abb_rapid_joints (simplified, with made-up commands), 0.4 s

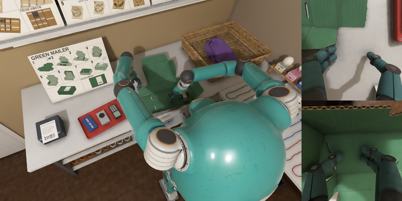R joints 69 39 -73 107 60 -82 -6, 410 -59 20, 14 4 -99, 2 100 4, 44, tips 0 -32 144, 12 31 146, -12 27 146. L joints 84 27 -78 35 93 -85 -70, 578 189 26, -18 2 -98, 5 100 1, 75, tips 0 47 146, 12 -45 147, -12 -45 146. Torso joints 477. Base. Camera -119 346 936, 52 -22 -83, -37 -93 2
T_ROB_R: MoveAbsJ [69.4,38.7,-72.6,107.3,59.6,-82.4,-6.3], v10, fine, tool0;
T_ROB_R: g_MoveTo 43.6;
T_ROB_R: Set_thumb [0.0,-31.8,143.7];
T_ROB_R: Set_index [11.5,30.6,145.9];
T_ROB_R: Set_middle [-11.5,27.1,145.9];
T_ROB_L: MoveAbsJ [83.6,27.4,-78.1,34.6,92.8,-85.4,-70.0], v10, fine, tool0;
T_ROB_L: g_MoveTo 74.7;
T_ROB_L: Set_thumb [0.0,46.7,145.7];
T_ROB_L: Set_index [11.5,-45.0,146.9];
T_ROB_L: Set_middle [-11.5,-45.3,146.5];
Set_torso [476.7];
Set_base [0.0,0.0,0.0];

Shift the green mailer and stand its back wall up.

T_ROB_R: MoveAbsJ [68.3,39.1,-73.0,106.9,58.5,-80.4,-7.0], v40, fine, tool0;
T_ROB_R: g_MoveTo 39.1;
T_ROB_R: Set_thumb [0.0,-29.1,144.8];
T_ROB_R: Set_index [11.5,26.6,146.0];
T_ROB_R: Set_middle [-11.5,26.7,145.8];
T_ROB_L: MoveAbsJ [81.8,39.2,-79.9,61.7,92.8,-82.8,-54.7], v300, fine, tool0;
T_ROB_L: Set_thumb [0.0,47.0,145.7];
T_ROB_L: Set_index [11.5,-46.2,147.2];
T_ROB_L: Set_middle [-11.5,-44.6,146.8];
Set_torso [474.8];
Set_base [0.1,0.1,0.0];
